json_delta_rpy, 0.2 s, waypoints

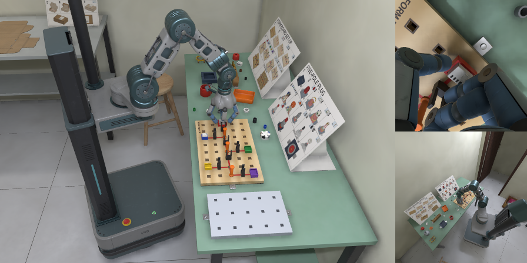R 445 -196 45, 0 0 -100, 95 -32 0, 44, tips 0 -30 157, -15 0 129, 0 33 157, 23 0 97. Base. Camera -128 -1264 1042, 29 69 -66, 92 -38 1

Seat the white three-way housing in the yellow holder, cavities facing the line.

{"arm": {"position": {"x": 1.2, "y": 1.9, "z": 5.5}, "rotation": {"roll": 0.0, "pitch": 0.0, "yaw": 0.2}, "grip": 0.27, "thumb": {"thumb_x": 0.0, "thumb_y": -0.1, "thumb_z": -0.2}, "index": {"index_x": -2.3, "index_y": 0.0, "index_z": -2.4}, "middle": {"middle_x": 0.0, "middle_y": 0.1, "middle_z": -0.2}, "ring": {"ring_x": 0.7, "ring_y": 0.0, "ring_z": 2.1}}, "base": {"forward": 0.1, "left": 0.0, "turn_left": 0.0}}
